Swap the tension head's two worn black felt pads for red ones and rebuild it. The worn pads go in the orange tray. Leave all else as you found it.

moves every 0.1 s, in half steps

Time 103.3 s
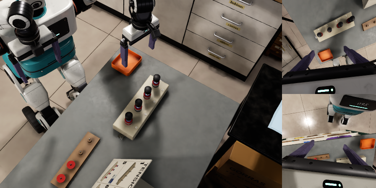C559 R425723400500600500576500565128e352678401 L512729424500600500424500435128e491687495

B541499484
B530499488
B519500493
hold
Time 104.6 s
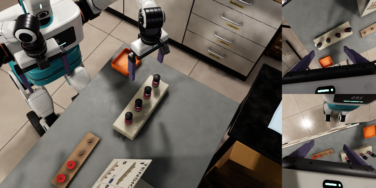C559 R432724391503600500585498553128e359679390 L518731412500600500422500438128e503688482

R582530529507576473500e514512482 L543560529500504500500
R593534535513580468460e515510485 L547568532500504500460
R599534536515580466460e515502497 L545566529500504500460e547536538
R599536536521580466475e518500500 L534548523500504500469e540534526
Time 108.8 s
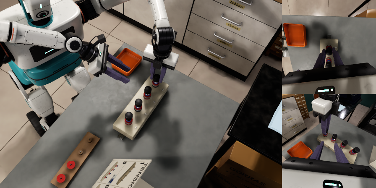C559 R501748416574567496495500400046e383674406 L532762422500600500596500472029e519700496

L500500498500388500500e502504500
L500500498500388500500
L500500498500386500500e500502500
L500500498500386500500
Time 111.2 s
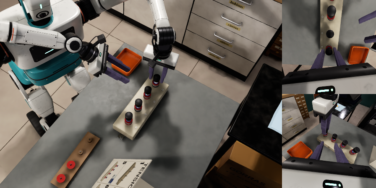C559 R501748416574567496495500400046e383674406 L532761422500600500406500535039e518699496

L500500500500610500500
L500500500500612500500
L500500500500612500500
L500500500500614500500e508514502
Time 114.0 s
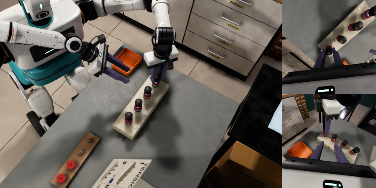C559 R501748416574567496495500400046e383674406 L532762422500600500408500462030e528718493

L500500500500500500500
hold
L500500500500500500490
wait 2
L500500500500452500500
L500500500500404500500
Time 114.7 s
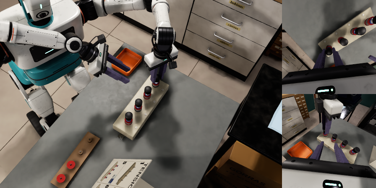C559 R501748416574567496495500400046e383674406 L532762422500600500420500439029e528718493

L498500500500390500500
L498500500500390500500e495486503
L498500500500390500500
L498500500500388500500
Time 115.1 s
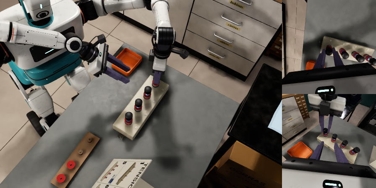C559 R502748416574567496495500400046e383674406 L532761422500600500494500400029e527716494

L498500500500388500500
L498500500500390500500e495488505
L498500498500390500500
L498500498500388500500
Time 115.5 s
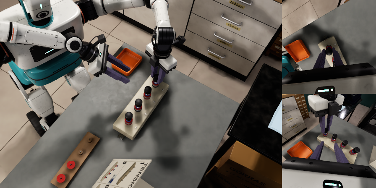C559 R501748416574567496495500400046e383674406 L532761422500600500571500430029e526714494

L498500498500388500500e493486503
L498500498500390500500
L498500498500390500500
L498500498500388500500
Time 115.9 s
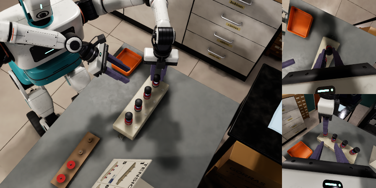C559 R501748416574567496495500400046e383674406 L532761422500600500600500508029e525711495

L500500498500388500500e493486503
L500500498500390500500
L500500498500388500500
L500500498500388500500e489482502
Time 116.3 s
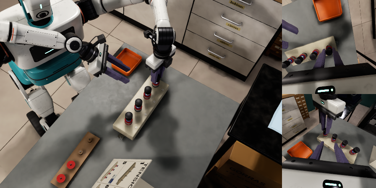C559 R501748416574567496495500400046e383674406 L532761422500600500558500581029e523708495

L500500498500390500500
L500500498500388500500
L500500498500388500500
L500500498500390500500e489482502
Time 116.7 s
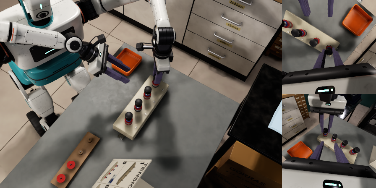C559 R501748416574567496495500400046e383675406 L532761422500600500477500597029e521705496

L500500498500390500500
L500500498500388500500
L500500500500388500500
L500500500500396500510e485480501
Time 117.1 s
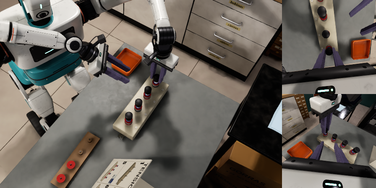C559 R501748416574567496495500400046e383674406 L532761422500600500416500555029e519701496

L500500500500436500509
hold
hold
hold
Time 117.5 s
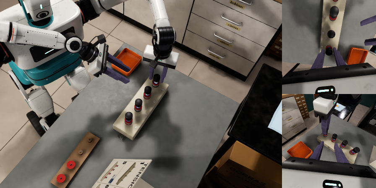C559 R501748416574567496495500400046e383674406 L532761422500600500404500530038e518699496

hold
L502500500500508500500
L500500500500548500500
L500500500500592500500
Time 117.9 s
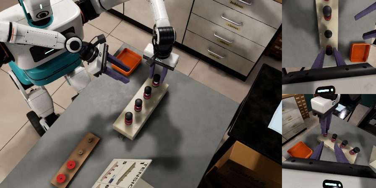C559 R501748416574567496495500400046e383674406 L532761422500600500415500553038e518700496

L500500500500610500500
L500500500500612498500
L500500500500612500500e508512502
L500500500500614500500
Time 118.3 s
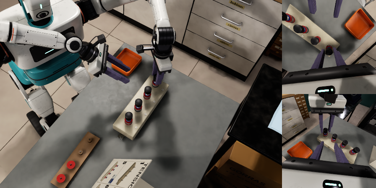C559 R501748416574567496495500400046e383674406 L532761422500600500486500599038e521704496

L500500500498614500500
L500502500500612500500
L500500500500612500500
L500500498500612500500e504510499
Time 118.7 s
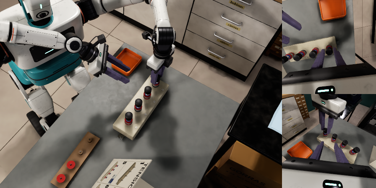C559 R501748416574567496495500400046e383674406 L532761422500600500567500574038e523708495

L500500500500614500500
L500500500500614500500
L500500500500612500500
L500500500500612500500
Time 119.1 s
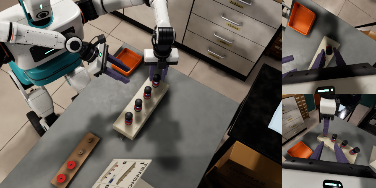C559 R501748416574567496495500400046e383674406 L532761422500600500600500507038e525711495

L500500500500614500500e504508499
L500500500500614500500
L500500500500612500500
L500502500500612500500
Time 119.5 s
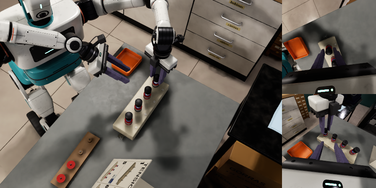C559 R501748416574567496495500400046e383674406 L532761422500600500561500421038e526713494

L500500500500612500500e502508498
L500500500500614500500
L500500500500614500500
L500500500500612500500
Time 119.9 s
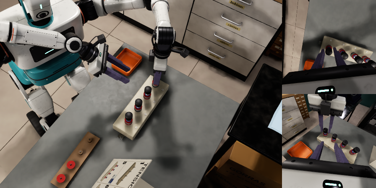C559 R501748416574567496495500400046e383674406 L532761422500600500478500402038e527716494

L500500500500612500500e503506496
L500500500500614498500
L500500500500614498500
L500500500500604500485
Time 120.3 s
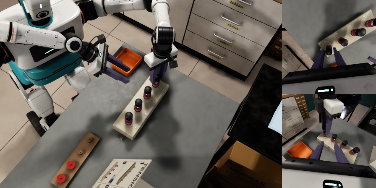C559 R501748416574567496495500400046e383674406 L532761422500600499412500453038e528718493

L500500500500564500500
L500500500500522500500
L500500500
hold
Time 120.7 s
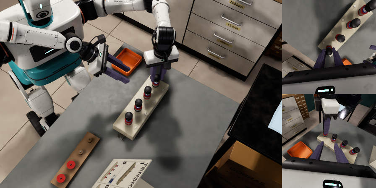C559 R501748416574567496495500400046e383674406 L532761422500600499404500471029e528719493

hold
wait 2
L500500500500452500490e496488499
L500500500502404500500
L500500500502388500500e491476504
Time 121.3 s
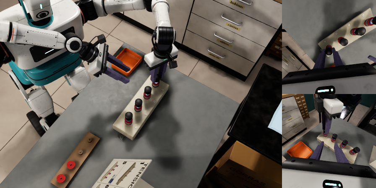C559 R501748416574567496495500400046e383674406 L532761422500600500415500447029e527718493

L500500500500388500500
L498500500500388500500e493480505
L498500500500386500500
L498500500500386500500
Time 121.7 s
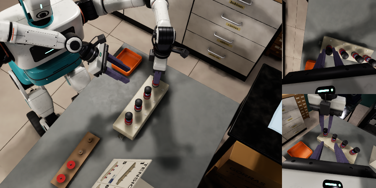C559 R502748416574567496495500400046e383674406 L532761422500600500497500400029e526713495

L498500500500388500500
L498500498500388500500e492484500
L498500498500388500500
L498500498500386500500
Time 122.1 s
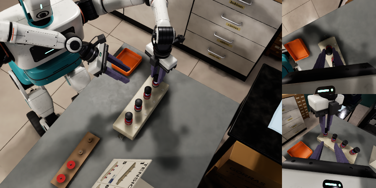C559 R501748416574567496495500400046e383675406 L532761422500600500574500433029e524710495

L498500498500386500500
L498500498500388502500e491482502
L498500498500388502500
L500500498500386500500
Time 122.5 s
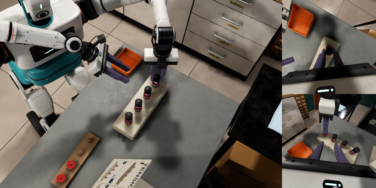C559 R501748416574567496495500400046e383674406 L532761422500600500599500514029e523707496

L500500498500386500500
L500500498500388500500
L500500498500388500500
L500500498498386500500
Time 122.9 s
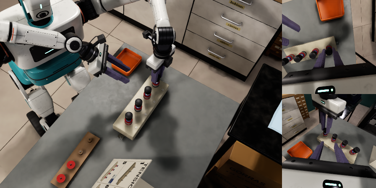C559 R501748416574567496495500400046e383674406 L532761422500600500562500578029e521704496

L500500498498386500500
L500500498500388500500
L500500498498388500500e485480501
L500500498498386500500
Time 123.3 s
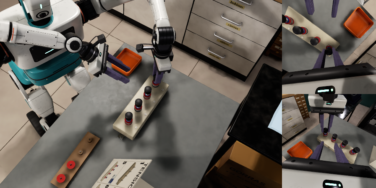C559 R501748416574567496495500400046e383675406 L532761422500600500469500595029e519701496

L500500498500386500500
L500500500500388500500e504502503
L500500500500396500511
L500500500500436500500
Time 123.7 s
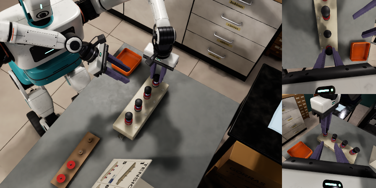C559 R502748416574567496495500400046e383674406 L532761422500600500412500548029e518700496

L500500500500478500500
hold
hold
hold
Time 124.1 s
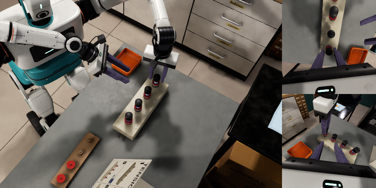C559 R501748416574567496495500400046e383674406 L532761422500600500405500530040e518699496

L500500500500508500500
L500504500500546500500
L500506500500586500500
L500506500500604500500
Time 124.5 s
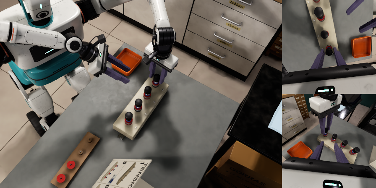C559 R501748416574567496495500400046e383674406 L532762422500600500421500561040e519701496

L500506500500606500500
L500506500500606500500
L500506500498606500500
L500506500498606500500e507512504
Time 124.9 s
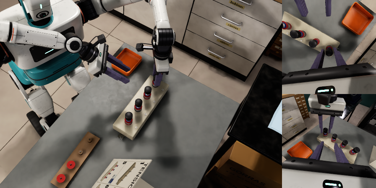C559 R501748416574567496495500400046e383674406 L532763422500600500501500600040e522706496

L502508500500606500500
L500506500500606500500
L500506500500606500500
L500506500500608500500
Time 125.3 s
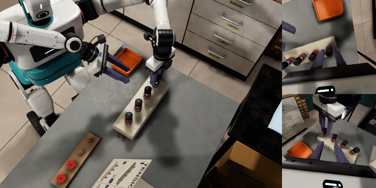C559 R501748416574567496495500400046e383674406 L532764422500600500574500567040e524710496

L500506500500608500500e506512499
L500506500500606500500
L500506500500606500500
L500508500500606500500
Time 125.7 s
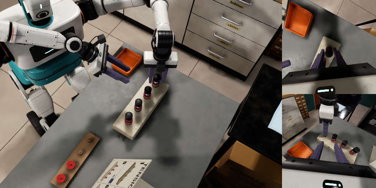C559 R501748416574567496495500400046e383674406 L532766422500600500600500491040e526713495

L500508500500606500500e504510501
L500506500500606500500e504510503
L500504500500606500500
L500506500500606500500
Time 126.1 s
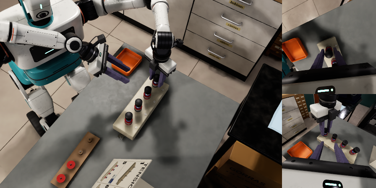C559 R501748416574567496495500400046e383674406 L532767422500600500561500421040e527716495

L500504500500606500500
L500502500500606500500e502506498
L500502500500606500500
L500500500500608500500
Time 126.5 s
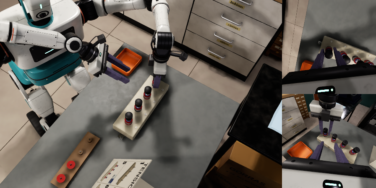C559 R501748416574567496495500400046e383674406 L532768422500600500483500401040e528718495

L500500500500608500500
L500500500500606500500e500504498
L500500500500598500483
L500500500500562498500
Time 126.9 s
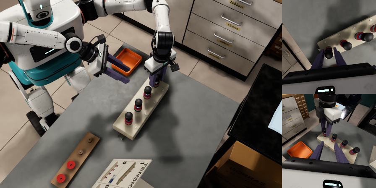C559 R501748416574567496495500400046e383675406 L532768422500600500420499439040e528720495

hold
L500500500500502500500
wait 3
L498498500500500500490
hold
hold
L500498500500454500500
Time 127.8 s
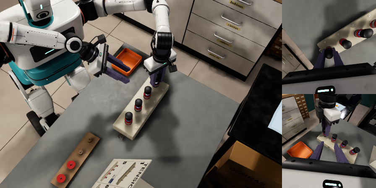C559 R502748416574567496495500400046e383675406 L532768422500600500418500443029e528720495

L500498500500406500500
L498498500500390500500
L498498500500390500500e495484503
L498498500500390502500
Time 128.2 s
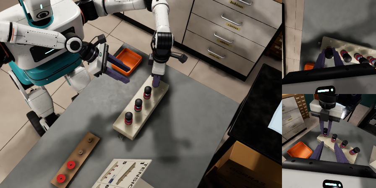C559 R502748416574567496495500400046e383674406 L532768422500600500493500400029e528718495

L498498500500390500500
L498498500500390500500
L498498498500390500500e495488505
L498498498500390500500
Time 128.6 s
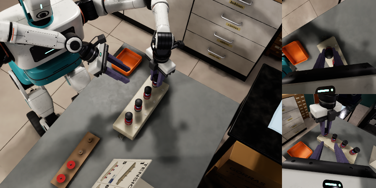C559 R502748416574567496495500400046e383674406 L532768422500600500570500429029e527716495

L498498498500390500500
L498498498500390500500
L498498498500390500500e493484503
L500498498500390500500
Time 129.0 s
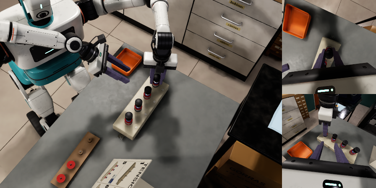C559 R502748416574567496495500400046e383674406 L532768422500600500600500506029e526714496

L500498498500390500500
L500498498500390500500
L500498498500390500500e491482502
L500498498500390500500
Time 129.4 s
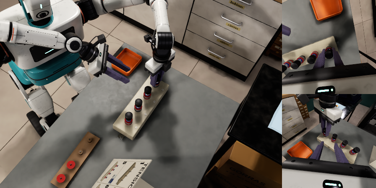C559 R501748416574567496495500400046e383674406 L532768422500600500561500579029e525711496

L500498498500390500500
L500498498500390500500
L500498498500390500500e490482500
L500498498500390500500
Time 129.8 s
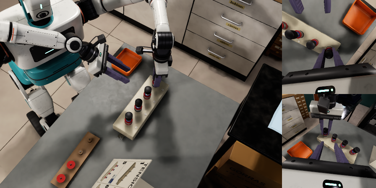C559 R501748416574567496495500400046e383674406 L532768422500600500481500598029e523708496

L500498498500390500500
L500498498500390500500
L500498500500398500511
L500498500500438500500e490484498
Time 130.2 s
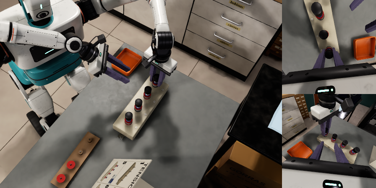C559 R502748416574567496495500400046e383674406 L532768422500600500418500557029e521705497

L500498500500480500500
hold
hold
hold
L500500500500508500500
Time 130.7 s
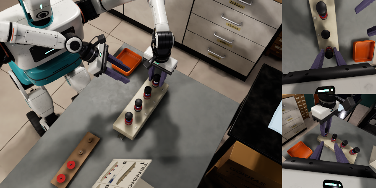C559 R501748416574567496495500400046e383674406 L532767422500600500416500554040e521703497

L500502500500548500500
L500504500500590500500
L500504500500610500500
L500502500500612498500
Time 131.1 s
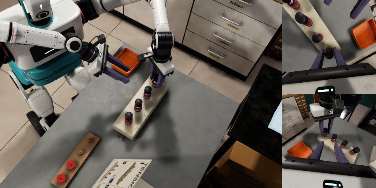C559 R501748416574567496495500400046e383674406 L532768422500600500459500591040e523707497

L500502500500612498500
L500502500500614500500e506512499
L500504500500614500500
L500504500500612500500
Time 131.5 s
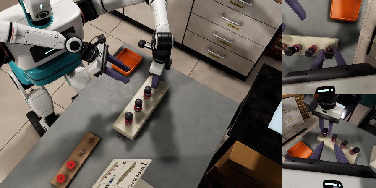C559 R501748416574567496495500400046e383674406 L532768422500600500544500590040e524710496

L500504500500612500500
L500502500500612500500e506512499
L500502500500612500500
L500502500500612500500
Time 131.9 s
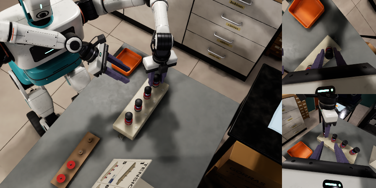C559 R501748416574567496495500400046e383674406 L532769422500600500597500524040e526713496

L502504500500614500500
L500502500500614500500e502508498
L500502500500612500500
L500500500500612500500
